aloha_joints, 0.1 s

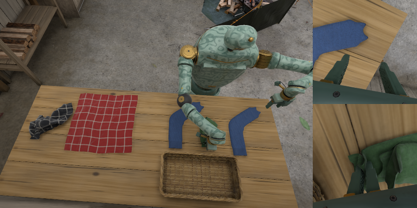R joints 90 6 -57 56 114 -139 6, 646 -88 796, -11 -1 -99, -99 3 11, 7. L joints 133 74 -97 131 149 -122 109, 414 310 922, 1 0 -100, -16 99 0, 60. Torso joints 158. Base. Camera 983 -398 1900, -48 -2 -88, -7 100 1
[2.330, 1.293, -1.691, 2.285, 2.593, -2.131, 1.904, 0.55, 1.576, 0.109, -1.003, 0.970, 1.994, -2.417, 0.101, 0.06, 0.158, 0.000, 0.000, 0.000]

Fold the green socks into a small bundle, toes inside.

[2.331, 1.293, -1.691, 2.284, 2.594, -2.132, 1.905, 0.55, 1.568, 0.122, -1.006, 1.001, 1.994, -2.413, 0.116, 0.04, 0.158, 0.000, 0.000, 0.000]
